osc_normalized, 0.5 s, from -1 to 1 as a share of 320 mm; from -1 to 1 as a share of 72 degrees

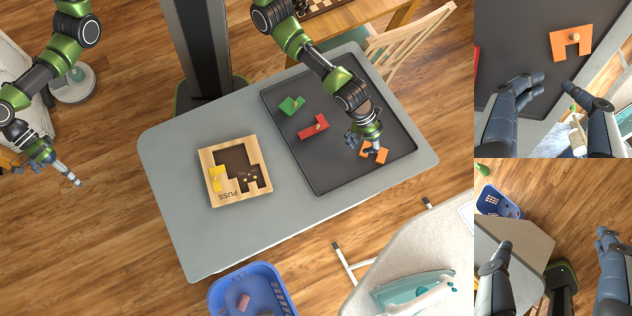R 640 -354 189, 33 -2 -94, -34 -93 -10, 126, tips 0 -75 146, 12 74 147, -12 74 147. L 514 594 93, 15 12 -98, 63 75 19, 26, tips 0 22 145, 12 -22 147, -12 -21 146. Base. Camera 889 236 1110, -31 -5 -95, -1 100 -4

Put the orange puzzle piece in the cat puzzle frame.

[0.001, 0.004, 0.001, 0.000, 0.000, 0.000, -1.00, 0.000, 0.000, 0.000, 0.000, 0.000, 0.000, 0.000, 0.000, 0.000, -0.039, 0.174, -0.050, -0.099, 0.096, 0.046, 0.58, 0.000, 0.000, 0.000, 0.000, 0.000, 0.000, 0.000, 0.000, 0.000, 0.000, 0.000, 0.000]
